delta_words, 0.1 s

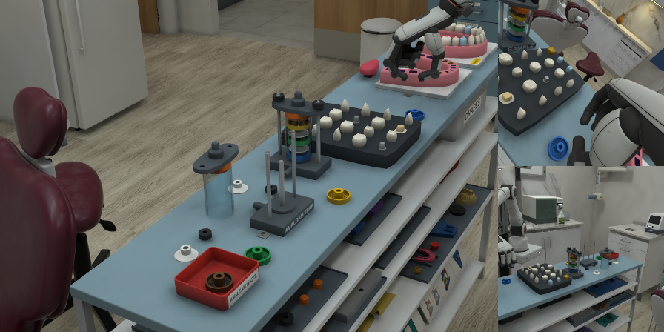R 389 702 1789, -2 100 -6, -97 0 25, 11, tips 24 44 155, 25 90 157, 9 62 105, -14 57 94, -30 55 85. Base. Camera 802, -2 46 89, 100 5 0

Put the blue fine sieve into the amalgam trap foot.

R left 1 down 48 near 1 tipaway 1 open 1t500499500i500500500m500500500r500500500l500500500 B500500500
